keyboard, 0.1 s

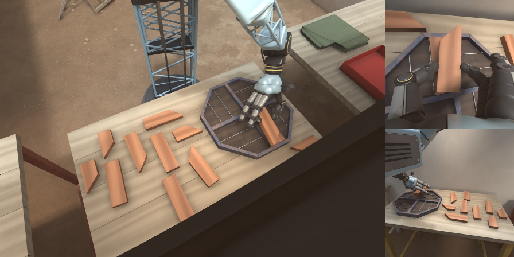R 313 698 442, 2 79 -61, -94 -20 -29, 49, tips 0 -37 175, 30 100 175, 0 34 178, -30 100 175. Base. Camera 1586, 1 88 48, 100 -1 0

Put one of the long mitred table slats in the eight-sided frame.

> d15 f1 w12 q3 x15
